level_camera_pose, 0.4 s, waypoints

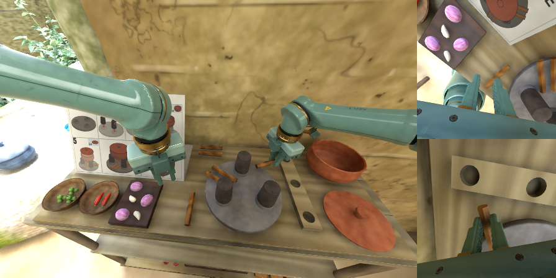R 244 419 356, -1 100 5, 30 5 -95, 15. L -112 331 223, -1 100 0, 91 1 42, 23. Base. Head 5 41. Camera 1284, 0 66 75, 100 0 0
R561605339499600505530505405015 L472583306499600500591501542023 B500500500 E500500

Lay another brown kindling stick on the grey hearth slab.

R551607329500600501542501409010
